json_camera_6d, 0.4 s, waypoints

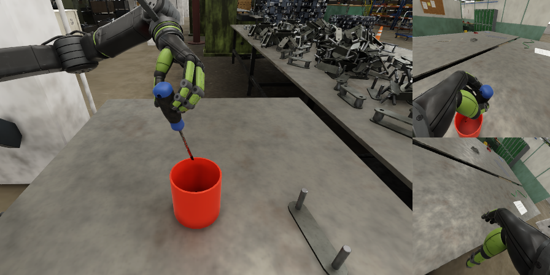R -448 87 27, 0 83 55, 72 38 -57, 96, tips 15 -12 123, 21 106 124, 4 106 125, -13 107 122, -28 104 102. L -70 -66 384, -28 96 -9, -86 -21 47, 25, tips 15 -27 124, 20 -67 126, 3 -68 125, -13 -63 121, -27 -63 109. Camera 477, 0 -83 -55
{"right": {"position": [-0.448, 0.087, 0.027], "rotation": [0.690, -0.397, 0.606, 0.724, 0.383, -0.574], "gripper": 0.096, "thumb": [0.015, -0.012, 0.123], "index": [0.021, 0.106, 0.124], "middle": [0.004, 0.106, 0.125], "ring": [-0.013, 0.107, 0.122], "little": [-0.028, 0.104, 0.102]}, "left": {"position": [-0.070, -0.066, 0.384], "rotation": [-0.428, -0.212, -0.878, -0.859, -0.205, 0.469], "gripper": 0.025, "thumb": [0.015, -0.027, 0.124], "index": [0.020, -0.067, 0.126], "middle": [0.003, -0.068, 0.125], "ring": [-0.013, -0.063, 0.121], "little": [-0.027, -0.063, 0.109]}}

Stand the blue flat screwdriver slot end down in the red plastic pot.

{"right": {"position": [-0.448, 0.087, 0.027], "rotation": [0.690, -0.398, 0.605, 0.724, 0.382, -0.575], "gripper": 0.096, "thumb": [0.015, -0.012, 0.123], "index": [0.021, 0.106, 0.124], "middle": [0.004, 0.106, 0.125], "ring": [-0.013, 0.107, 0.122], "little": [-0.028, 0.104, 0.102]}, "left": {"position": [-0.078, -0.055, 0.363], "rotation": [-0.400, -0.281, -0.872, -0.867, -0.193, 0.460], "gripper": 0.010, "thumb": [0.015, -0.057, 0.113], "index": [0.020, -0.048, 0.120], "middle": [0.004, -0.057, 0.121], "ring": [-0.012, -0.060, 0.120], "little": [-0.027, -0.064, 0.109]}}
